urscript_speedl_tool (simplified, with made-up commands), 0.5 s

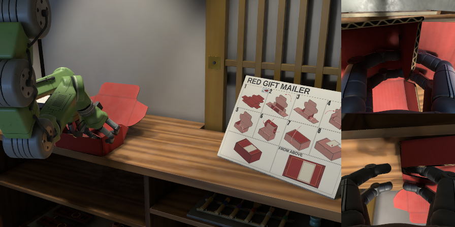R -231 507 1305, 30 83 47, -86 1 51, 21, tips 18 -18 130, 18 19 131, -18 16 130, -18 -18 131. L -401 562 1434, -6 98 16, -85 -14 51, 0, tips 19 11 131, 18 -4 128, -18 -3 128, -18 7 129. Base. Camera 572, 0 31 95, 100 2 0

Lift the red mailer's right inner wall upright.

right: speedl(in_tool([-0.023, 0.003, -0.028, -0.14, 0.29, 0.06]), a=5)
right: rq_move(193)
right: set_thumb([0.000, -0.012, 0.000])
right: set_index([0.000, 0.015, -0.001])
right: set_middle([0.000, 0.022, 0.001])
right: set_ring([0.000, -0.013, 0.000])
left: speedl(in_tool([-0.014, 0.001, 0.001, 0.00, 0.00, 0.00]), a=5)
left: rq_move(255)
left: set_thumb([0.000, 0.000, 0.000])
left: set_index([0.000, 0.000, 0.000])
left: set_middle([0.000, 0.000, 0.000])
left: set_ring([0.000, 0.000, 0.000])
set_base([0.000, 0.000, 0.000])
